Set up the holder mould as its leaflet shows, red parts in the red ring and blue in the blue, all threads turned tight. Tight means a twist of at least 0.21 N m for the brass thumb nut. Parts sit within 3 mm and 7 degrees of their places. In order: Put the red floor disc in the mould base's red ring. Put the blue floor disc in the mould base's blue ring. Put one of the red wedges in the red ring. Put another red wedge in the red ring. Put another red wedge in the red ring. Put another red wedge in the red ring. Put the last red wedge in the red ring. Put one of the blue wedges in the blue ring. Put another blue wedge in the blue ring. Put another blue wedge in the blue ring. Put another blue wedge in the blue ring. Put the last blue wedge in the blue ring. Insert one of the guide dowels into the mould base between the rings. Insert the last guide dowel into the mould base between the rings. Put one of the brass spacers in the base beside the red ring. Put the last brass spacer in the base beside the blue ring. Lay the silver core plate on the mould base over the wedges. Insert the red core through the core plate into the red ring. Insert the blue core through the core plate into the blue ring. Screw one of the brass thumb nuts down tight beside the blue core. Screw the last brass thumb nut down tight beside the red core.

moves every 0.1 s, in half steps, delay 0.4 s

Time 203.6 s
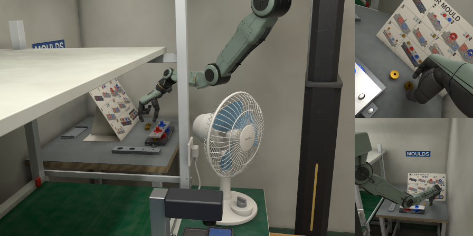C516 R457632713496600499400496495025t519525648i520587650m508552590r487548579e543564654

R500524500t500504500i500496500
R499524498502500499500
R500514500t500504500i500496500
Rt500503500i500496500
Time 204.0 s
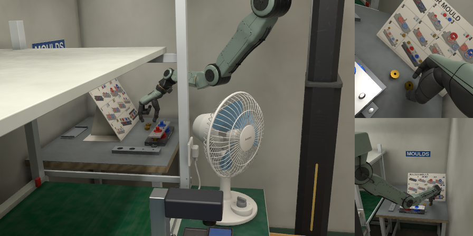C516 R457633713496600500400496495025t519525648i520587650m508552590r487548579e542563655

Rt500503500i500496500
Rt500503500i500496500
Rt500504500i500496500
Rt500504500i500496500
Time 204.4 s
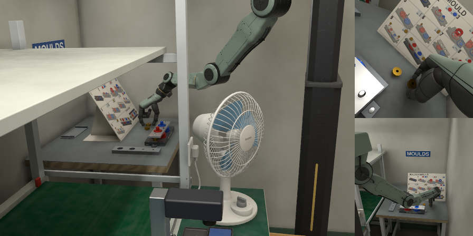C516 R457637714497600500400497495019t519529648i520583650m508552590r487548579e542563655

Rt500504500i500498500
Rt500499500
R499500498t501505499i501495499m500500499r500500499
R499490498t501511497i502489497m500499496r500500496
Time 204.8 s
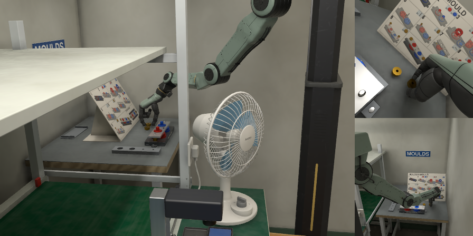C516 R457637714497600500400497495014t519532649i520579650m508552590r487548579e542563655

R503476497t501515496i502485496
R511462490500496500500m500500496r500500496
R521454481500492500500t502514496i502486496m500500496r500500497
R534448470498488501500m500500496r500500497
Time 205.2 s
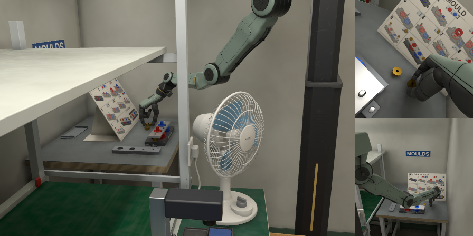C516 R457637713497600500400497495012t519533649i521577650m508552589r487548579e542564655

R546448460497486499500m500500496r500501497
R555454450499482498500m500500496r500501497
R563460442499478498500
R559476443497480499500t502514497m500500496r500501497
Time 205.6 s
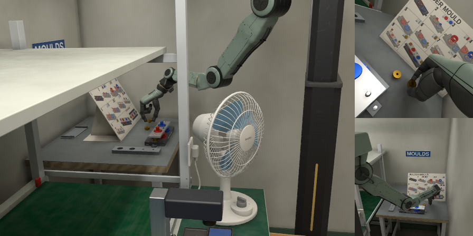C516 R460628710496600500401496491010t519535648i521576650m508552584r487549574e547569650

R550494452497482499500
R536510467497486499500
R520518483m500502499r500501498
R508516493
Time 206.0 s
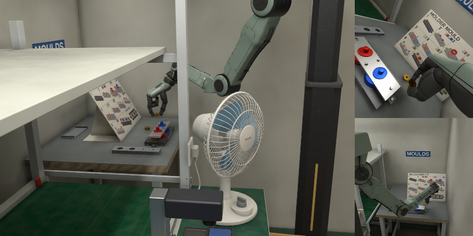C516 R472618699496600500403496477010t519535648i521576650m508552579r487550571e555577642

R504506499499498498500
hold
R500500500
hold
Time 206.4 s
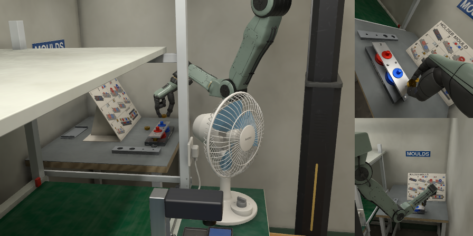C516 R479620692496600499405496470011t519535648i521576650m508553576r487551568e559579639

hold
R497506499
R497514499
R497514499
R497508499
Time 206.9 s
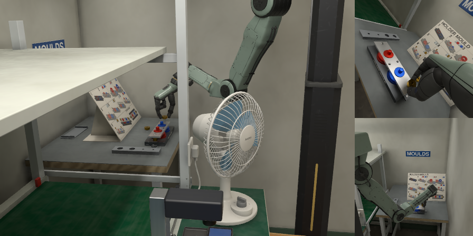C516 R479621692497600499405497469011t519535648i521576650m508554576r487551567e559579639

R500506500500502500500
hold
R500502500t504515496
hold
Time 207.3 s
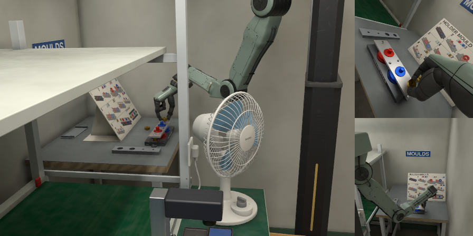C516 R479624692497600499405497469011t519535648i521576650m508554576r487551567e558579639

hold
hold
hold
R499502498500516500500t504524492i504477492m500500501r500500501
R499502498500534500500t505537485i506466485
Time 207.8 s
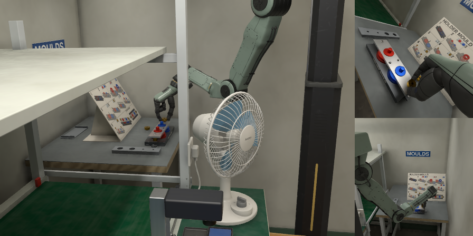C516 R479624692497600499405497470011t520535648i521576650m508554576r487551567e559579639

R501500497500550500500t505538484i506465484
R501500497500560500500t507539484i506464484m500500499
R499500498501562502500
R500500500501562502500t507529490i504472489
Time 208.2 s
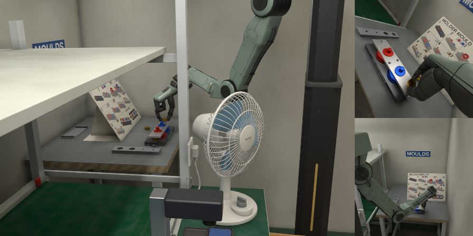C516 R479624692497600499403497478011t519535648i522575650m508554577r487551568e560581636

R500502500500554500500t502511497i502490497m500500501
R500502500502542499500t499500500i501500500
R499500498502524499500i500501500
Rt501500500i500501500
